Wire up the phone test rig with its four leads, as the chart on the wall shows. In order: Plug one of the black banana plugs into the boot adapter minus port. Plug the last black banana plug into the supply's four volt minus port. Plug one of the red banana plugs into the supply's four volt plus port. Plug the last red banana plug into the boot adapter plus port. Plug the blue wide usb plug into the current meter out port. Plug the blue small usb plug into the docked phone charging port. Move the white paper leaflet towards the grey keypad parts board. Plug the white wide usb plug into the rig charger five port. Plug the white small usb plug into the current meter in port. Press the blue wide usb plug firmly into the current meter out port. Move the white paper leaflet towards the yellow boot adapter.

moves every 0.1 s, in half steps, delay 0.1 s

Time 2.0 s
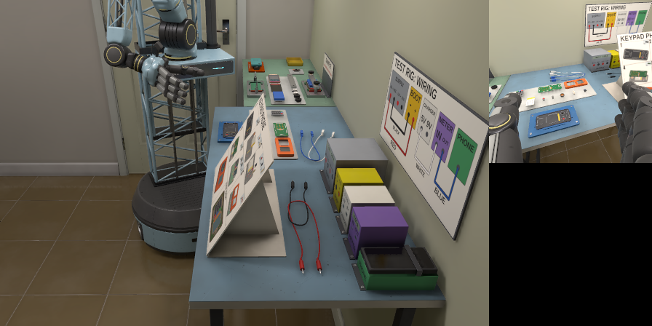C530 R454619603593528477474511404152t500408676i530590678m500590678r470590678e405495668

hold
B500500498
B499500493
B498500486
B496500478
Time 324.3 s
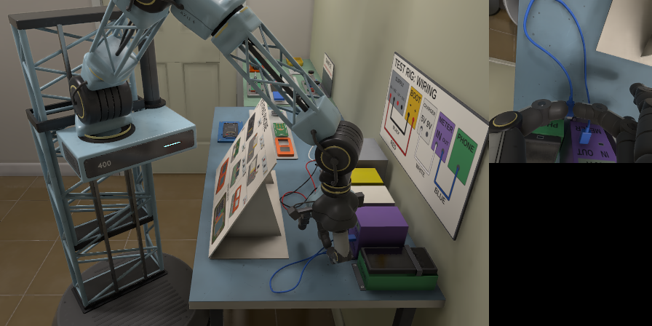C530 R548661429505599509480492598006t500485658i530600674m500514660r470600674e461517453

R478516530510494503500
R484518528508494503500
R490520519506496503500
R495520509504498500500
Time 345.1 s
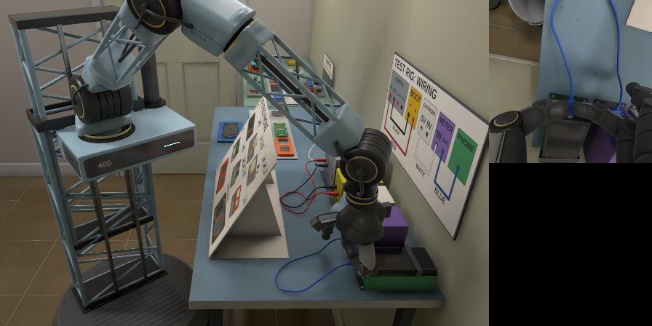C530 R560660418508599510484491598005t500485658i530595676m500514661r470596676e466526447

R504500498500500500500
hold
hold
hold
hold
Rm500481487
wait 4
R506500499500498500500
hold
hold
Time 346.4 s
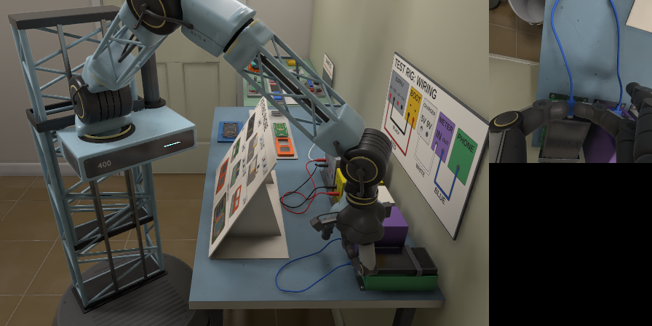C530 R560660418508599511483491598005t500485658i530595676m500514661r470596676e466526447

hold
hold
R504500498
hold
R504500500
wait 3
R504500502
hold
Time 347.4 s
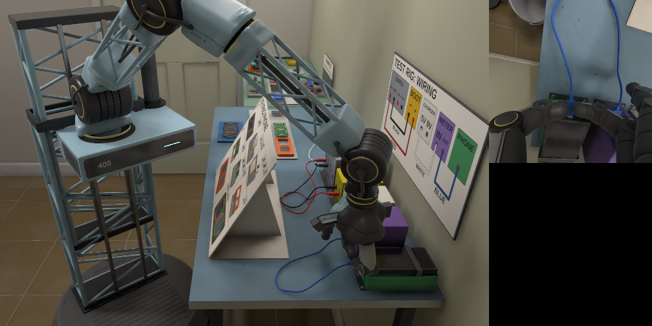C530 R560660418508599511483491598005t500485658i530595676m500514661r470596676e466526447

hold
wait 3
R500500500
R498500500
hold
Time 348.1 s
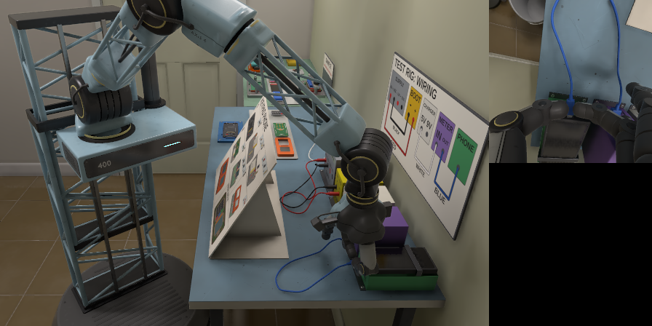C530 R560660418508599511483491598005t500485659i530595676m500513660r470596676e466526447

R498500500
R498500500
R498502500
Rt500512491m500483490
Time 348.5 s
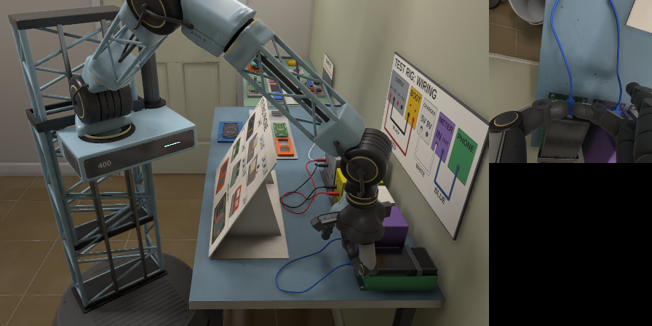C530 R560660418508599511483491598005t500485660i530595676m500513659r470596676e465526447

Rt500513490m500485492
Rt500511493m500490497
hold
hold
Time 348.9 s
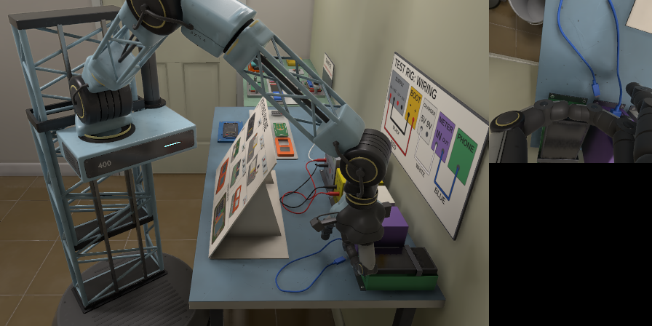C530 R560660418508599511483491598000t500488658i530595676m500506654r470596676e465526447

Rt500511493m500489495
R498492502t500509494m500492497
R493478507t500508496i500499501m500494499
R493472509t500506496i500497501m500497500r500497501
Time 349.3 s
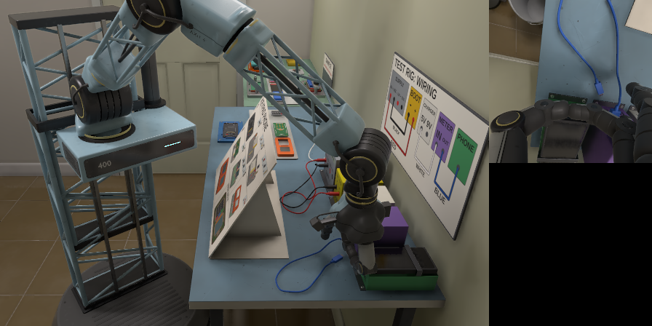C530 R559659419508599511483491598000t500488658i530595676m500506656r470595676e465526447

R495482505t500502499i500495502m500503503r500495502
Ri500504498r500504498
Rt500501498i500511495r500510495
R496490502i500514493r500514493
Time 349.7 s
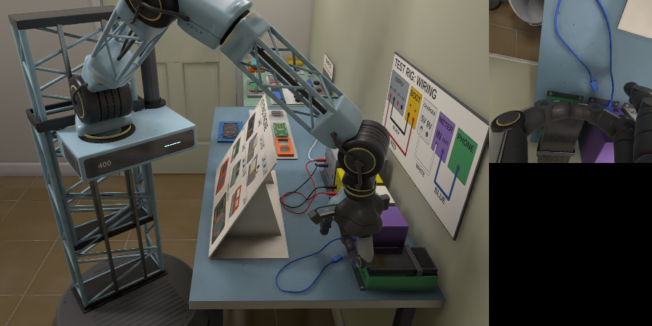C530 R559656419508599511483491598000t500488659i530594676m500508658r470594676e464523448

R487468506500498498500i500511494r500511494
R476452517503490494500i500508496r500508496
R463450536506472485500t500502499i500505497r500505497
R462458548507462479500i500503498m500499500
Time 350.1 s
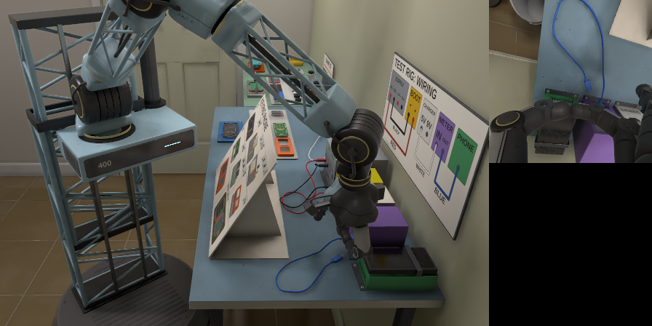C530 R556650422510599512478491597000t500488658i530608669m500509658r470608669e460519449

R468472545507464479500
R480484534506476485500r500501499
R492494517503488492500i500501500
R497498506502496498500
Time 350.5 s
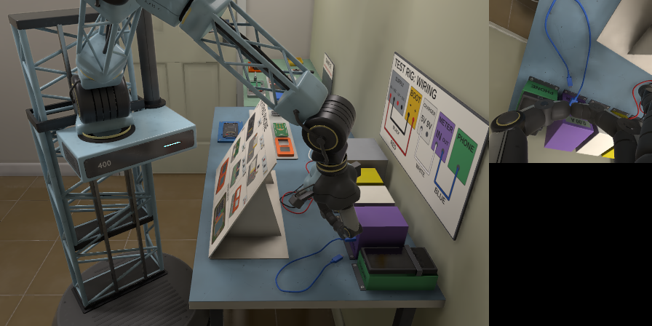C530 R550645430520596518457492590000t500488658i530609668m500509658r470610668e446513447

Rt500502499m500498500
hold
hold
hold
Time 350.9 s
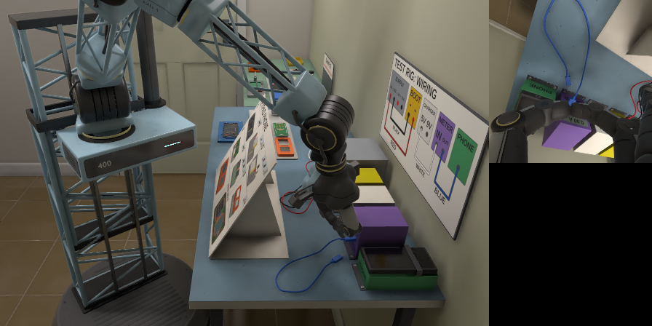C530 R550644430520596519456491590000t500488658i530610668m500508659r470610668e445513447

Rt500501501i500500499m500500502r500501500
Rt500489511i500504497m500514512r500504498
Rt500460522i500509494m500542522r500509494
Rt500434519i500511492m500567519r500511491
Rt500431508i500510492m500566507r500511491
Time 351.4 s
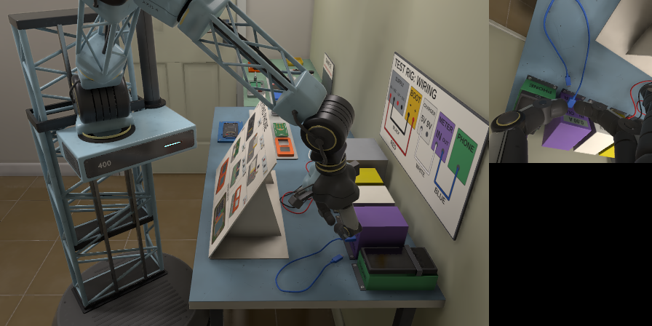C530 R550644430520596519456491590021t500478668i530614665m500522671r470614666e445513447

Rt500454499m500544498r500507494
Rm500521496
Rt500493498i500505496m500508498
Rt500497499i500505496
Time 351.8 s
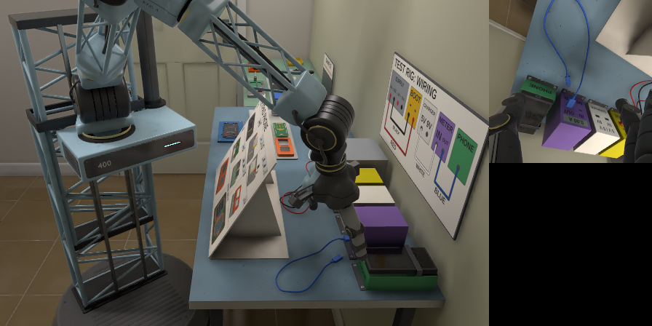C530 R550644430520596519456491590151t500414678i530621660m500588679r470624657e445513447

Rt500497498i500503497m500498499
R500502500t500501498m500494499
R500502500500498498500t500505499m500491500
R500502500t500509499m500490500
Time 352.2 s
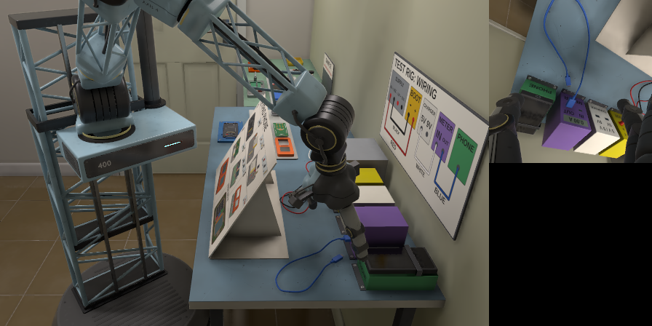C530 R550645430520596519456491590152t500412677i530623659m500587678r470625657e445513446

R498502500t500510500m500490500
Rt500509499m500490499
R500502500500500498500t500507500m500490500
R502502500t500506500m500489500
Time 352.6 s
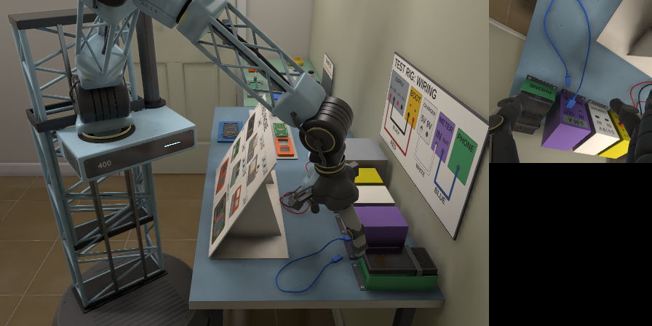C530 R550645430520596519456492589128t500423676i530621660m500574678r470625657e445513446

R500504500500498498500t500506500m500489500
Rt500507500m500489500
R500502500t500508500m500489500
R500500502502500498500t500508499m500488500
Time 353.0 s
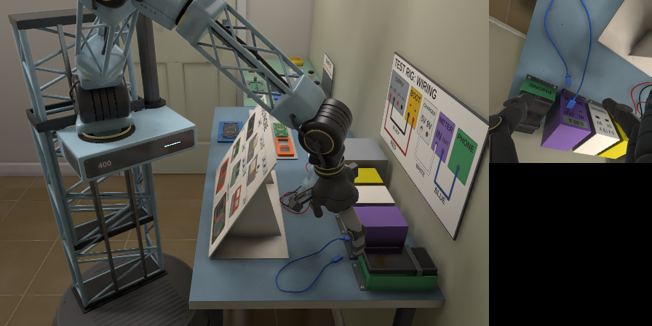C530 R550646430521596520455492589108t500430676i530621660m500561678r470625657e445514445

R500502502t500508500m500488500
R500502500t500509500m500488500
R500502500500498498500t500509500m500489500
R500502500t500509500m500488500
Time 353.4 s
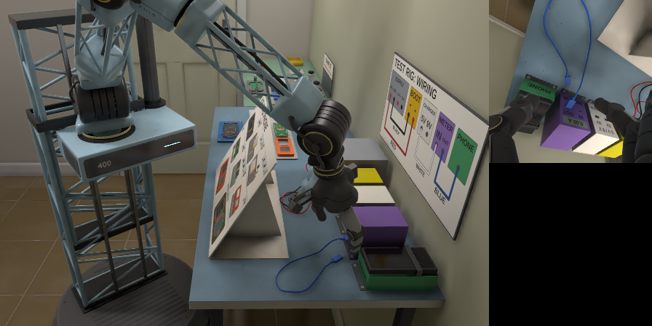C530 R550646431522595520455491589089t500437676i530621660m500549678r470625657e444514444

R498502500t500509500m500488500
R500502500t500509500m500488500
R500504500t500510500m500488500
R500504500500498498500t500511500m500488500
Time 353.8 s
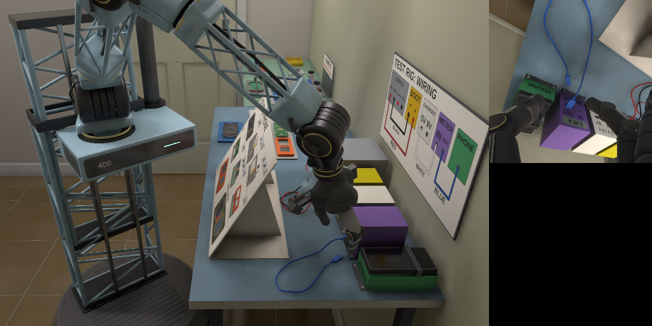C530 R551647431523595521454492588062t500448676i530621660m500534678r470625657e444514444

Rt500512500m500488500
Rt500512500m500494500
R500502500t500512500m500494500
R500502500500500498500t500513500
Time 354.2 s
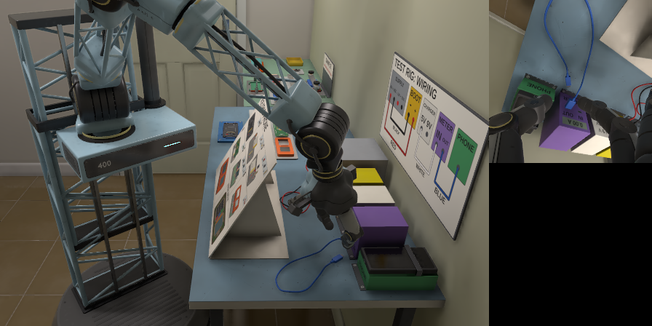C530 R551647431523595521453492588037t500460676i530621660m500521678r470625657e443515443

R500504500t500513500
R500502502500498498500t500513500
R502502502t500502499i500503497m500497499r500499501
R500502500t500502500m500500499r500501500
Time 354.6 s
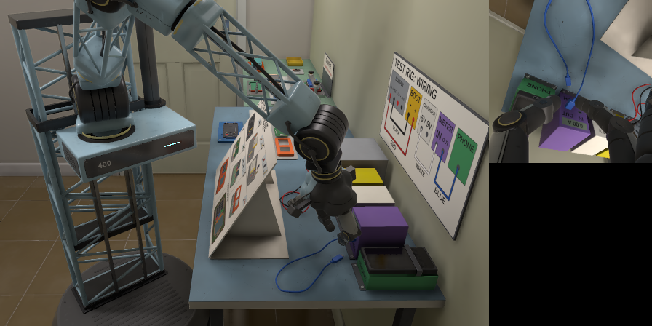C530 R551648431524595521452493588020t500474676i530621660m500517678r470625657e443515443

R500502500t500503500
R500502500500500498500t500503499m500498499r500499501
R500502500t500506498i500501499m500493498r500496504
R500502500502498498500t500501500i500504496m500501501r500500499
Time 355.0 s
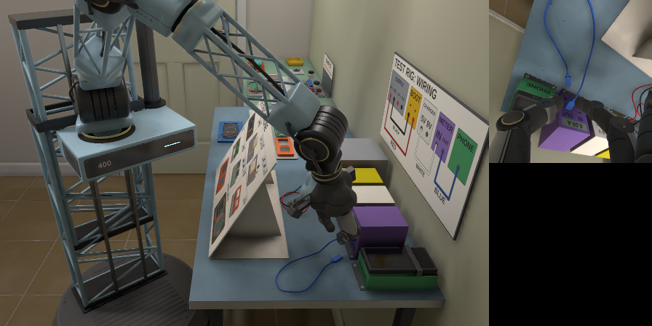C530 R551648431524595521452493587017t500477676i530620661m500517677r470625657e443516442

R500502500t500501500m500501501r500501499
R500502500t500501501m500505502
R500502500500500498500
Rm500502500
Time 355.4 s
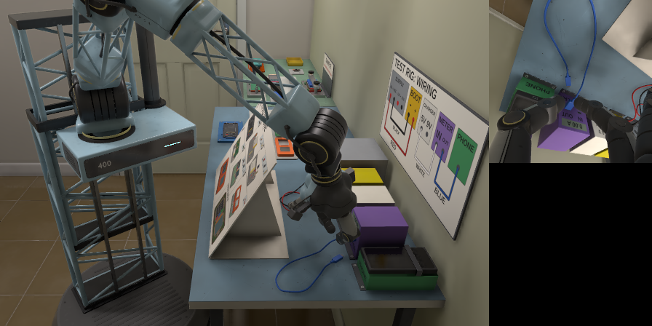C530 R551649431525594522451492587013t500479676i530620661m500516678r470624657e443516441

R500502500
R500502500500498498500
hold
R498502500
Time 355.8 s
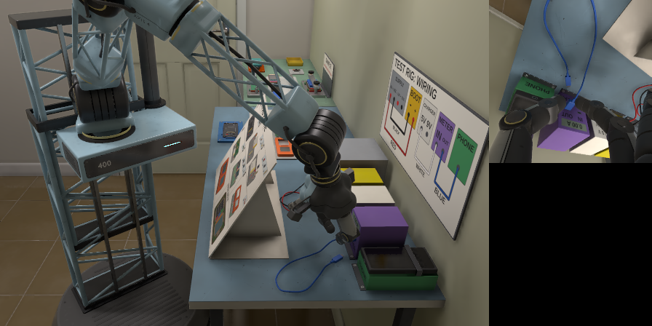C530 R551649431526594523451493587014t500480676i530620661m500518678r470624657e442517441

R500504502500498498500
R502512502500498496500
R502518500501496494500
R500520500501496494500
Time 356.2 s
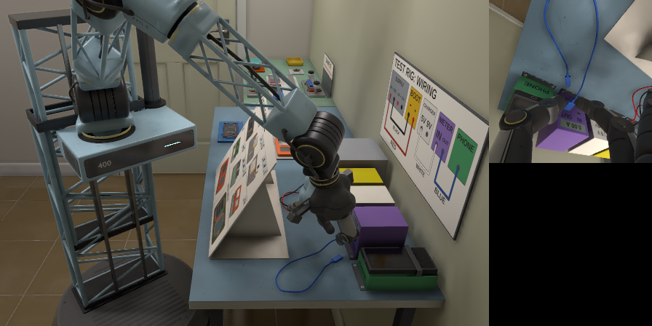C530 R551650431527593523449493586014t500481676i530620661m500518678r470624657e442518439

R500518502501494494500
R500518502503496494500
R500518500503496494500
R500520500501496494500
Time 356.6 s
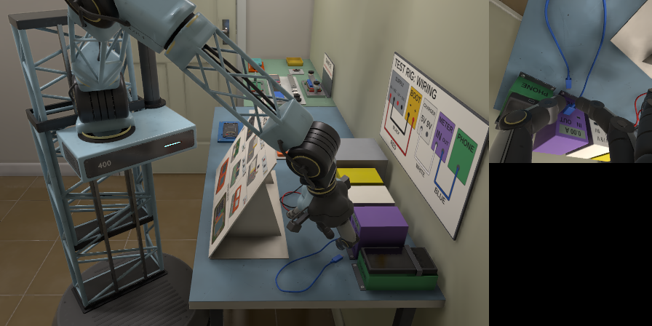C530 R551654431530592525446495584014t500481676i530620661m500518678r470624657e440521436

R502518500501494492500
R502518502501494492500
R500518500501496494500e487524474
R502520502501496494500e485528472
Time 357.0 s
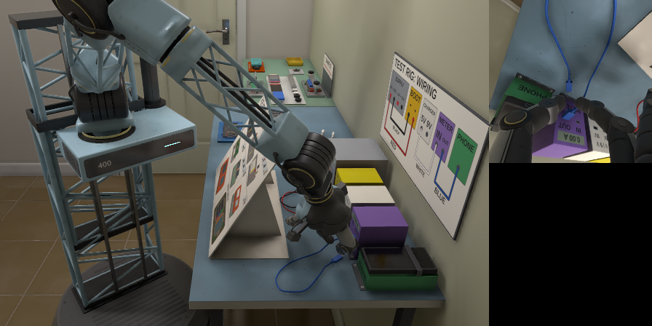C530 R552658432533590527443497582014t500481676i530620661m500518678r470624657e439525432

R502516500501496494500e485526474
hold
hold
hold
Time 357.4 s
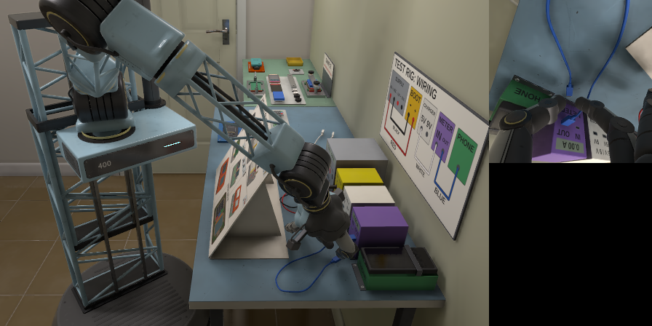C530 R552661432536589528441498581014t500481676i530620661m500518678r470624657e436529427

hold
R500510500500498500500
R502520500500496498500e498524482
R502528498500496498500e497530475
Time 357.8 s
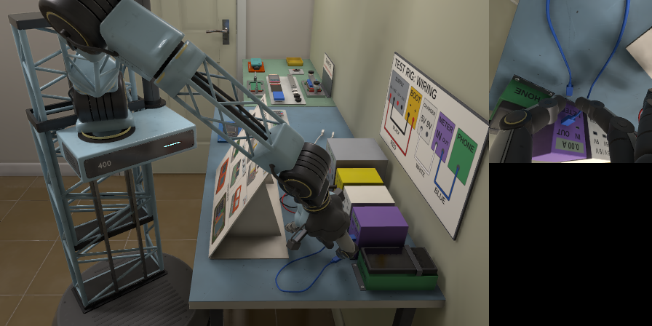C530 R552661432536589528441499581014t500481676i530620661m500518678r470624657e436529427

R502526498e498528480
R500520500e501518488
R500516500e503512494
R500510498e502506496
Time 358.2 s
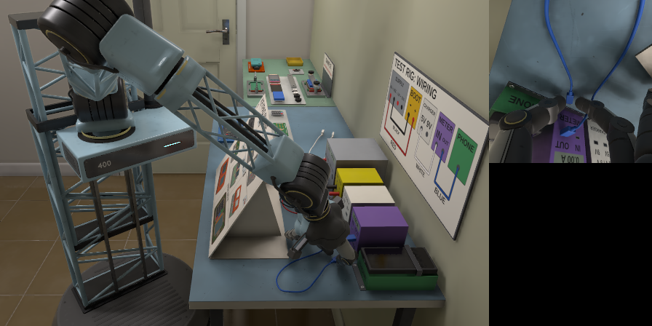C530 R553667432536589529439499579014t500481676i530620661m500518678r470624657e436535423

R500508500e502504498
Rt500499500e502504498
R498508502500500502500
hold
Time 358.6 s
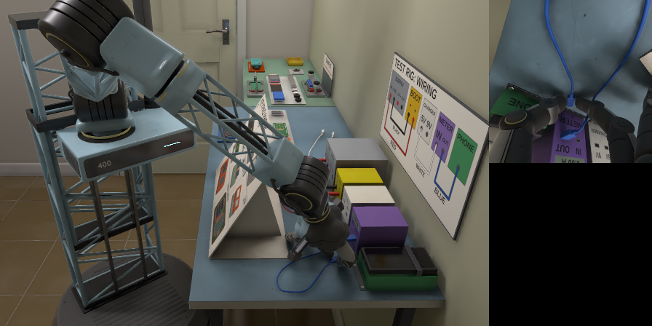C530 R553667431537589528439500579013t500482675i530620661m500518678r470624657e436535423

Rt500498501
Rt500498501
R498498500
R498482500t500497501
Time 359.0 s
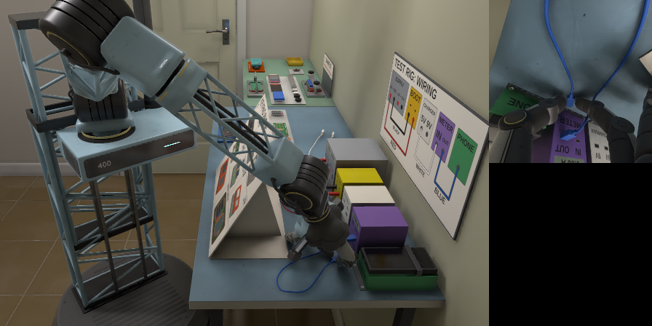C530 R553667432536589528439500579013t500481675i530620661m500518678r470624657e437535423

R498464500502502502500t500498501
R496448500499504506500t500500501
R496436500499508510500t500501500
R496424500498512516500
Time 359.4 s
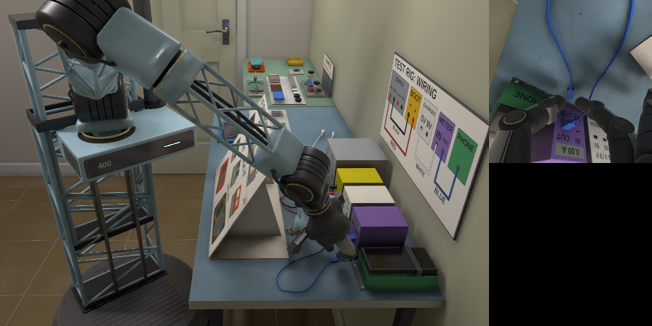C530 R552661431535589528440498580015t500479676i530620661m500518678r470624657e435531425

R494426497498514518500
R494440497498512516500
R496466500499508510500
R498486498
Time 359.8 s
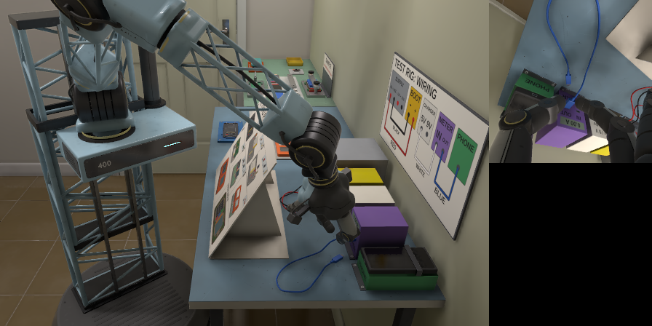C530 R551649431529593524447494585014t500480676i530620661m500518678r470624657e437520435

R500496498
hold
hold
hold
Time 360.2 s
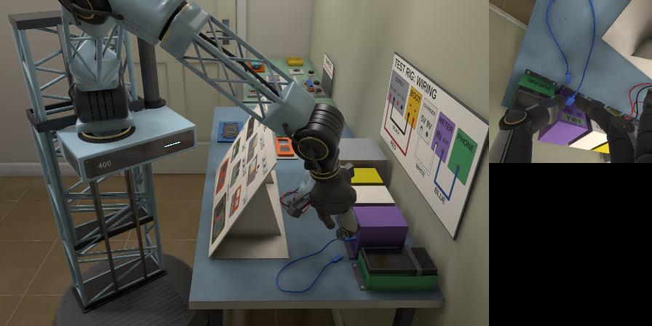C530 R551646431526594523449493586014t500480676i530620661m500518678r470624657e437519436

Rt500490504m500510504
Rt500465508m500528506
Rt500445505m500554504
Rt500447500m500562497
Rt500457494
